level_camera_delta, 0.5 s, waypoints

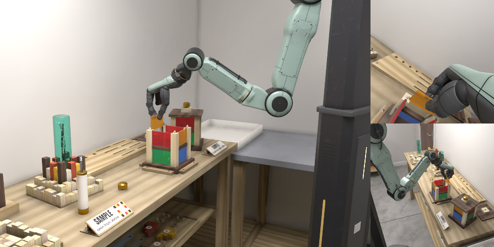R -104 294 1485, -9 99 5, -87 -10 48, 1, tips 19 46 149, 31 65 150, 8 66 149, -13 52 68. Base. Camera 467, 0 21 98, 100 -1 0

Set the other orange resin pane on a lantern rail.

R500535500500500500499t502519494i498491496m499493496r500500500 B500500500
